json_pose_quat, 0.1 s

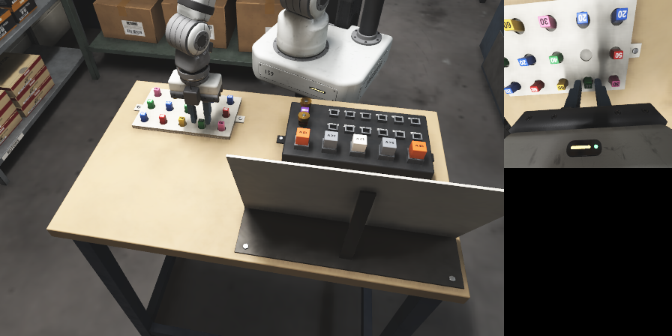R 473 -58 38, 0 0 -100, -38 92 0, 24. Base. Camera 1002 433 679, -54 -36 -76, -53 85 -2
{"arm": {"position": [0.473, -0.058, 0.038], "rotation": [0.001, 0.194, -0.981, 0.002], "gripper": 0.024}, "base": [0.000, 0.000, 0.000]}

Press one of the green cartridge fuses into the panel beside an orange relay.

{"arm": {"position": [0.474, -0.057, 0.032], "rotation": [0.000, 0.194, -0.981, 0.002]}}
